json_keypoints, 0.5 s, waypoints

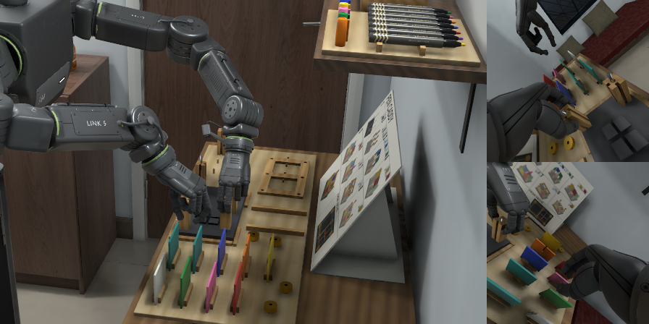R 485 -263 161, 0 0 -100, 100 0 0, 18, tips 13 24 105, 20 55 106, 5 55 105, -8 34 56, -18 32 50. L 532 -90 91, -2 -1 -100, -1 100 -1, 17, tips 13 -25 104, 20 -54 105, 6 -54 105, -9 -36 47, -18 -35 43. Base. Camera 726 -1442 868, -11 89 -44, 99 14 4
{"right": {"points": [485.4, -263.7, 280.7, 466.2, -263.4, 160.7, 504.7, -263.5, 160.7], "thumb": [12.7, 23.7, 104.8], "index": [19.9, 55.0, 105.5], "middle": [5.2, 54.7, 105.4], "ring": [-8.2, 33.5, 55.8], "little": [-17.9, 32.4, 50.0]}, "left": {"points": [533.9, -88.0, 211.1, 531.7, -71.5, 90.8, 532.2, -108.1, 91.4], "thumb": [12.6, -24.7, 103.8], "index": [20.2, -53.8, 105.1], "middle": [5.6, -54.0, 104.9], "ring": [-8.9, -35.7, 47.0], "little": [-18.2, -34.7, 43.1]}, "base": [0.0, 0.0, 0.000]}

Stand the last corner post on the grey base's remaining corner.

{"right": {"points": [485.3, -262.7, 281.4, 466.1, -262.5, 161.4, 504.9, -263.0, 161.5], "thumb": [12.8, 23.5, 104.8], "index": [19.8, 54.7, 105.6], "middle": [5.2, 54.7, 105.5], "ring": [-8.5, 33.9, 55.9], "little": [-17.4, 32.6, 49.8]}, "left": {"points": [533.3, -88.2, 196.9, 531.5, -68.3, 76.6, 532.3, -111.7, 77.2], "thumb": [12.4, -20.9, 104.0], "index": [20.3, -58.0, 105.0], "middle": [5.8, -57.0, 105.1], "ring": [-8.1, -35.1, 47.1], "little": [-17.6, -34.0, 43.2]}, "base": [0.2, -0.1, 0.000]}
